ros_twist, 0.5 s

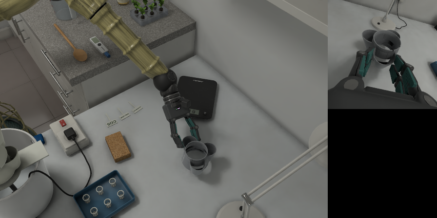R 712 -881 77, -15 -81 -57, -98 19 -1, 54. Camera 286 -1334 1023, 36 51 -78, 81 -58 0

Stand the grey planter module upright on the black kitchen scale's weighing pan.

twist: {linear: {x: 0.006, y: 0.006, z: 0.015}, angular: {x: 0.00, y: 0.00, z: 0.00}}
gripper: {position: 0.048}
